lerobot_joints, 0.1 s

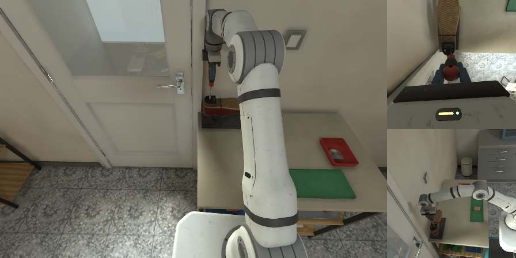R joints -12 44 61 -1 73 92, 724 133 342, 3 -1 -100, -99 -16 -3, 31. Torso joints 594. Base. Head 5 50. Camera -1 156 820, 64 5 -77, 8 -100 0
{"j1.pos": -11.5, "j2.pos": 43.9, "j3.pos": 61.4, "j4.pos": -0.6, "j5.pos": 73.2, "j6.pos": 92.5, "grip.pos": 28, "t1.pos": 593.9, "forward.pos": 0.0, "left.pos": 0.0, "turn_left.pos": 0.0, "pan.pos": 4.6, "tilt.pos": 50.4}

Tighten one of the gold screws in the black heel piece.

{"j1.pos": -11.3, "j2.pos": 44.3, "j3.pos": 61.3, "j4.pos": 0.0, "j5.pos": 72.9, "j6.pos": 109.1, "grip.pos": 20, "t1.pos": 593.7, "forward.pos": 0.1, "left.pos": 0.0, "turn_left.pos": 0.0, "pan.pos": 4.7, "tilt.pos": 50.3}
